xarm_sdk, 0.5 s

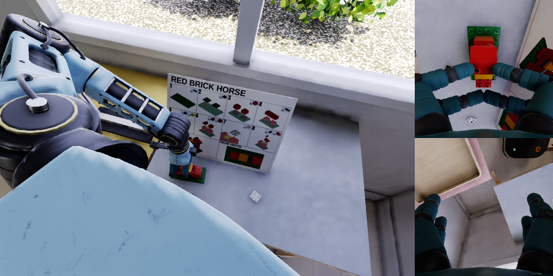R 259 -440 449, 0 0 -100, 0 100 0, 112, tips 19 -66 131, 19 66 131, -19 66 131, -19 -66 131. L 253 274 89, 0 -1 -100, 87 50 0, 19, tips 19 17 110, 19 -18 110, -19 -6 104, -19 6 104. Base. Head 40 60. Camera 102 42 728, 38 32 -87, 64 -77 0
right.set_servo_cartesian([259.2, -440.3, 449.0, 180.0, -0.1, 180.0])
right.set_gripper_position(850)
right.move_thumb(18.6, -65.9, 131.1)
right.move_index(18.6, 65.8, 131.2)
right.move_middle(-18.6, 65.8, 131.2)
right.move_ring(-18.6, -65.8, 131.2)
left.set_servo_cartesian([253.3, 274.3, 89.0, 180.0, 0.4, 120.0])
left.set_gripper_position(148)
left.move_thumb(18.6, 17.3, 110.0)
left.move_index(18.6, -18.4, 109.9)
left.move_middle(-18.6, -6.4, 103.9)
left.move_ring(-18.6, 6.1, 103.9)
base.move(0.0, 0.0, 0.0)
head.move(40.0, 60.1)

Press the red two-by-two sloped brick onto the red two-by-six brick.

right.set_servo_cartesian([259.2, -440.2, 449.0, 179.9, -0.1, 180.0])
right.move_thumb(18.6, -65.8, 131.2)
right.move_index(18.6, 65.7, 131.2)
right.move_middle(-18.6, 65.7, 131.2)
right.move_ring(-18.6, -65.7, 131.2)
left.set_servo_cartesian([253.6, 273.7, 73.0, 179.9, 0.8, 119.9])
left.set_gripper_position(36)
left.move_thumb(18.6, 7.2, 104.0)
left.move_index(18.6, -2.4, 97.9)
left.move_middle(-18.6, -4.0, 102.5)
left.move_ring(-18.6, 3.8, 102.4)
